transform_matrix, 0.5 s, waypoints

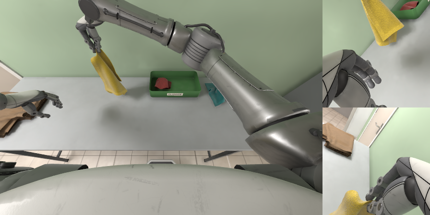R 620 305 1151, 4 11 -99, 33 94 12, 0, tips 17 39 135, 27 54 136, 7 57 136, -11 51 132. L 386 515 987, 0 0 -100, -93 38 0, 42, tips 14 -22 134, 24 -80 135, 6 -80 135, -12 -80 132. Base. Head 0 57. Camera 125 4 1424, 54 0 -84, 0 -100 0
right matrix: -0.942 0.334 0.039 0.620 0.337 0.935 0.109 0.305 0.000 0.115 -0.993 1.151; gripper: 0.000; thumb: 0.017 0.039 0.135; index: 0.027 0.054 0.136; middle: 0.007 0.057 0.136; ring: -0.011 0.051 0.132
left matrix: -0.378 -0.926 0.001 0.386 -0.926 0.378 0.002 0.515 -0.002 0.000 -1.000 0.987; gripper: 0.042; thumb: 0.014 -0.022 0.134; index: 0.024 -0.080 0.135; middle: 0.006 -0.080 0.135; ring: -0.012 -0.080 0.132
base: 0.000 0.000 0.000
head: 0.001 0.999

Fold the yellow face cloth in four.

right matrix: -0.938 0.346 0.014 0.566 0.346 0.936 0.055 0.279 0.006 0.057 -0.998 1.097; thumb: 0.020 0.062 0.126; index: 0.021 0.041 0.130; middle: 0.006 0.049 0.132
left matrix: -0.378 -0.926 0.001 0.386 -0.926 0.378 0.002 0.515 -0.003 0.000 -1.000 0.987; middle: 0.007 -0.080 0.135
head: 0.002 0.998
